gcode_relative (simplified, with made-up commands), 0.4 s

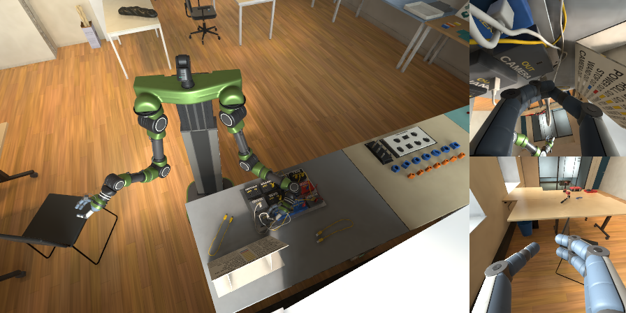R 464 -631 349, 16 -93 -34, -98 -20 8, 25, tips 0 -21 146, 12 20 147, -12 20 147. L 506 401 98, 14 -68 -72, 96 -8 26, 0, tips 0 8 143, 12 1 141, -12 -15 147. Base. Camera 1078 135 1520, -60 6 -80, 11 99 -1

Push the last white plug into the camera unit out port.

T2 G91 G1 X0.4 Y-0.2 Z-6.5
